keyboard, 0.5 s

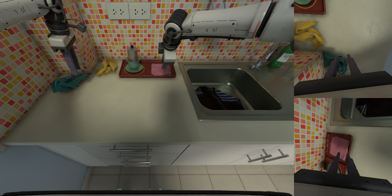R 94 318 531, 0 85 52, 0 52 -85, 25. L -355 303 455, -15 99 -2, 18 1 -98, 36. Base. Head 0 49. Camera 428, 0 75 66, 100 0 0

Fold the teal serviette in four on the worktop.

L> a18 f17 i2 q18 l3
